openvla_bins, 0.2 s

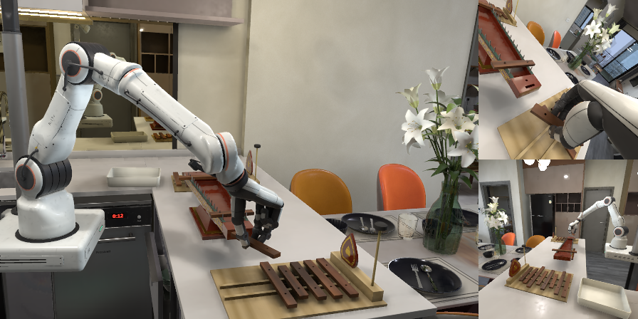R 33 210 1050, -2 97 25, 75 -15 64, 19, tips 21 46 176, 33 87 178, 9 86 177, -14 59 81, -31 59 73. Base. Camera 589, 5 -97 -24

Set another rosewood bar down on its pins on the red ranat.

122 108 146 130 101 122 8 128 128 128 128 128 128 128 128 128 127 129 128 128 128 128 128 128 128
